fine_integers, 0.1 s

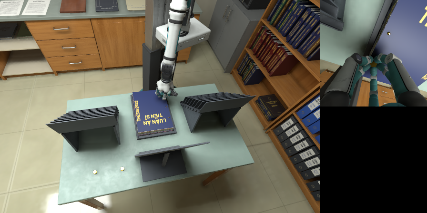R 325 -267 75, 0 0 -100, -79 -61 0, 15, tips 0 -15 146, 14 -5 145, 9 13 146, -9 13 146, -15 -5 145. Base. Camera 865 -737 978, -44 37 -82, 55 83 8
32483,-26679,7526,-28187,13812,28,1479,0,-1527,14587,1448,-481,14516,878,1269,14552,-883,1272,14563,-1490,-549,14534,0,0,0

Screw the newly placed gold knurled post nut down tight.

32502,-26649,7655,-24380,19814,-40,24,0,-1230,14488,1150,-383,14418,628,916,14402,-682,918,14412,-1140,-447,14435,-8,5,1
